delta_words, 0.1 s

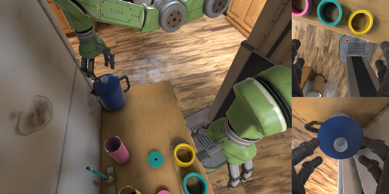R -215 399 446, -1 100 -1, -57 -1 -82, 66, tips 18 -41 146, 18 41 146, -18 41 147, -18 -41 146. L 154 429 116, 0 100 0, -43 0 90, 126, tips 18 74 147, 18 -74 147, -18 -74 147, -18 74 147. Base. Camera 630, -7 80 60, 100 9 0

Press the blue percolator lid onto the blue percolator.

R right 32 up 13 near 22 tipaway 0t500500500i500500499m500501500r500499500 L right 0 B500500500
